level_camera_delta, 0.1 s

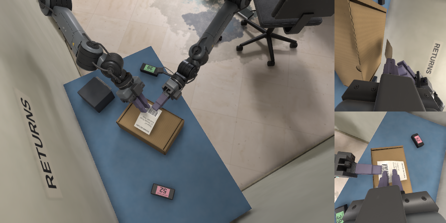R -102 805 334, 46 78 -43, -51 -16 -85, 14. L -60 842 350, -64 17 -75, -9 -99 -15, 0. Camera 988, -1 93 37, 100 2 0

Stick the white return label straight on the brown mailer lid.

R505518482507501496500 L503519503500500500499
